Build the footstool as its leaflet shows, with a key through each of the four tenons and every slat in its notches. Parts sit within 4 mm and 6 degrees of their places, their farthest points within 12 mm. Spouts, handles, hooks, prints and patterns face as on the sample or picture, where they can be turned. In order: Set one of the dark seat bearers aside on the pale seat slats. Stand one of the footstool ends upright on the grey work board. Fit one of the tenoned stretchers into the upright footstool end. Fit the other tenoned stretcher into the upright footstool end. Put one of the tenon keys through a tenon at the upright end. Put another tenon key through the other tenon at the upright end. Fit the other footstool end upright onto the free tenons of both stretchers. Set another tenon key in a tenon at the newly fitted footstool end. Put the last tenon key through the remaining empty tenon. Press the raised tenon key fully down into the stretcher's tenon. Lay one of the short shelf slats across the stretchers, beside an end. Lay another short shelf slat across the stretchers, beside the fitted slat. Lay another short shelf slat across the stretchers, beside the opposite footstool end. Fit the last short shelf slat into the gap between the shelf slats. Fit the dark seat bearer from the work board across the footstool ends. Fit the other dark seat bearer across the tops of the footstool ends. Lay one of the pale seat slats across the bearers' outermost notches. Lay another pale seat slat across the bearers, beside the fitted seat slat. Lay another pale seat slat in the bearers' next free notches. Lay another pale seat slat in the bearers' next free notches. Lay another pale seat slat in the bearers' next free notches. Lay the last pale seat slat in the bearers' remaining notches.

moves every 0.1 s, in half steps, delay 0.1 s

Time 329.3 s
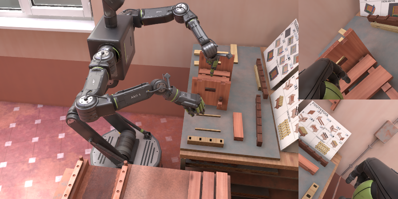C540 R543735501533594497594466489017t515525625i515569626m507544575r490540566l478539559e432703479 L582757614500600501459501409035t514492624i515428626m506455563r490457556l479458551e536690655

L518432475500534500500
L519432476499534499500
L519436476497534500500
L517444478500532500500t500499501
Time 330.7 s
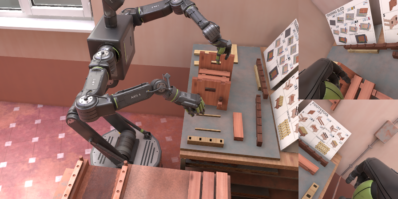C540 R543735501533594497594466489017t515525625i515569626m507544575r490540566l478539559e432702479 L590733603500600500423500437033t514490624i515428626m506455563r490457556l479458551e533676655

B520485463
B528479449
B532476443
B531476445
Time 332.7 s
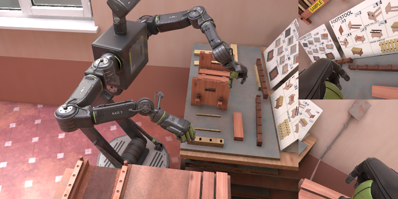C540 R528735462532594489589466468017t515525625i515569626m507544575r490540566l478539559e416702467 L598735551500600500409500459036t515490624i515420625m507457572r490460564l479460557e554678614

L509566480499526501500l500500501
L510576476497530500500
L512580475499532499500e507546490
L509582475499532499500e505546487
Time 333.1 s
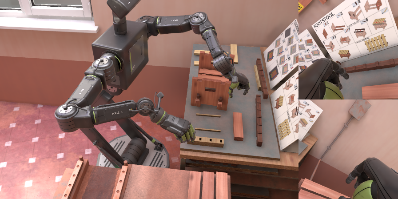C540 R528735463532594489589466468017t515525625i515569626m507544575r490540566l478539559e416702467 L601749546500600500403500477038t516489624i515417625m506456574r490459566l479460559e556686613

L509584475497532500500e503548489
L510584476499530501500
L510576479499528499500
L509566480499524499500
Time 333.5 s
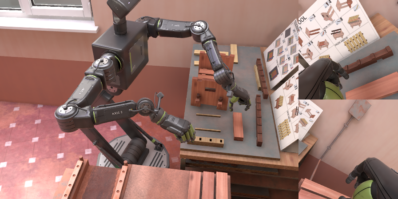C540 R528735463532594489589466468017t515525625i515569626m507544575r490540566l478539559e415703467 L603768540499600500400499501038t516489624i515417625m506456574r490459566l479460559e557696611

L506546486497516500500
L502528493497510500500
L500512497499506499500
hold
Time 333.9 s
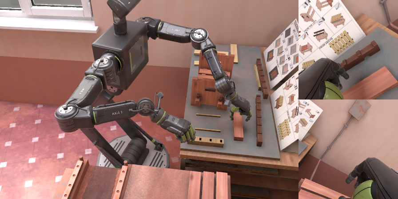C540 R529735463532594489589467468017t515525625i515569626m507544575r490540566l478539559e415703467 L605779536500600500401500514038t516489624i515417625m506456574r490459566l479460559e556705609

hold
L498496504
hold
L500498503
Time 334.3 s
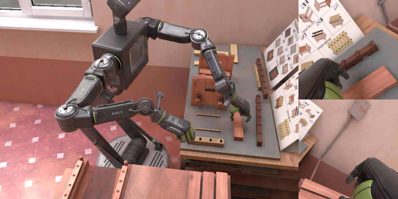C540 R528735463532594489589466468017t515525625i515569626m507544575r490540566l478539559e415703467 L605780536500600500401500515038t516489624i515417625m506456574r490459566l479460559e556705609

L499504501
L496510501
L494518500
L494522500501500499500
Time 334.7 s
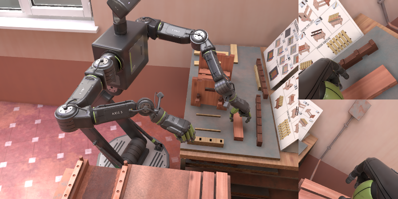C540 R528735463532594489589466468017t515525625i515569626m507544575r490540566l478539559e415703467 L605782536500600500401500515038t516489624i515417625m506456574r490459566l479460559e556706609

L496524501
L497520503e493508487
L497512503500500500500e495504489
L499506501
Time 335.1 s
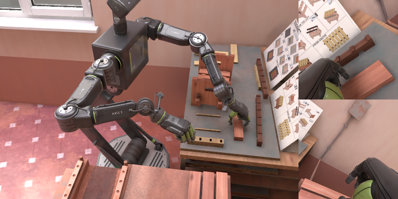C540 R528735463532594489589466468017t515525625i515569626m507544575r490540566l478539559e415702467 L604787535501600501401500515038t516489624i515417625m506456574r490459566l479460559e555709607

hold
hold
hold
Lt499495500i500506500
hold
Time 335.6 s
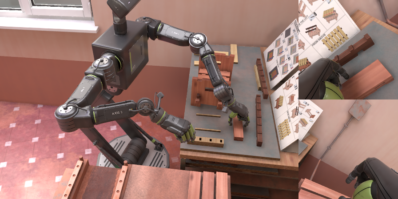C540 R528735463532594489589466468017t515525625i515569626m507544575r490540566l478539559e415702467 L604788535500600501401500515037t515489624i515417625m506456574r490459566l479460559e555710606

Lt500495500i500505500
Lt500496500i500505500
Lt500497500
Lt500496500i500505500
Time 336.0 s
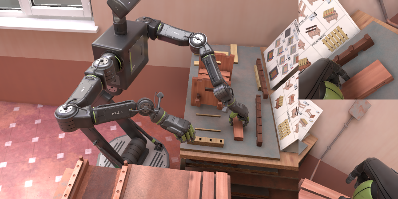C540 R528735463532594489589466468017t515525625i515569626m507544575r490540566l478539559e415702467 L604788535500600501401500515027t515483624i515425625m506456574r490459566l479460559e555710606

Lt501500500i500499500
Lt501496500i501504500
Lt501491499i501509499m500500497r500500497l500500498
Lt500487498i501513498
L500496503m500500497r500500497l501500497
L500492503t500486497i501514497m500500497r500500497
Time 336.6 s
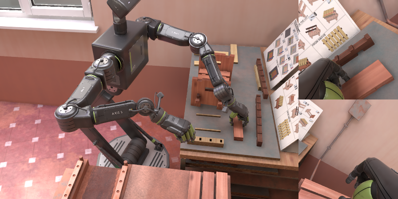C540 R528735463532594489589466468017t515525625i515569626m507544575r490540566l478539559e415702467 L604788535500600501401500515025t515481624i515427625m507456571r490459563l479460557e555710606

L500482503m500500497l501500498
L497472503m500500497r500500497l500500498
L497458506500502500500t501487498m500500497l500500498
L496442510500506500500m500500497r500499497l500500498
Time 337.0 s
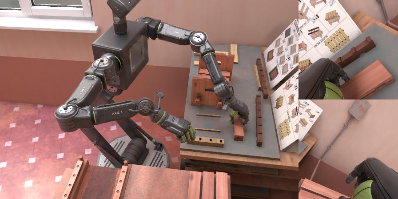C540 R529735463532594489589467468017t515525625i515569626m507544575r490540566l478539559e415702467 L604784535500600501401500516024t515481624i515427625m507456567r490460560l479460555e555708607

L494426517500512500500
L488414525500518500500m500500497r500499498l500499498e517440547
L487406532500522500500e514430555
L485400536500526500500
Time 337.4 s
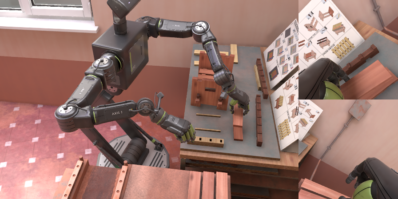C540 R529735463532594489589467468017t515525625i515569626m507544575r490540566l478539559e415702467 L602768539501600501403501526024t515481624i514427625m507456564r490459558l479460552e559697615

L484398538501528501500t501486498m500499499r499499499l500499499
L484398538500528503500
L484406538499530501500e499454565
L482420539500530500500e496462562
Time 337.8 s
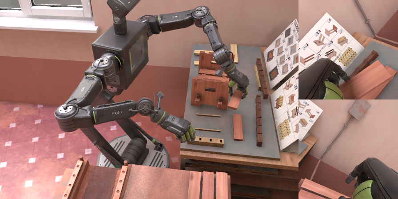C540 R528735463532594489589466468017t515525625i515569626m507544575r490540566l478539559e415702467 L599746547500600500411500545025t515481624i514427625m507455562r490458556l478459551e561684630

L481438541501532501500e496476559
L479458542500534500500
L481476546500536500500
L479486548499536501500
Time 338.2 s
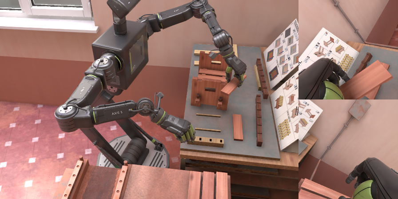C540 R528735463532594489589466468017t515525625i515569626m507544575r490540566l478539559e415703467 L595735555501600501425500566025t515481624i514427625m507455562r490458556l478459551e560678644

L479490548500536503500
L478492546501536501500
L478494546500536500500
L479496548500536500500
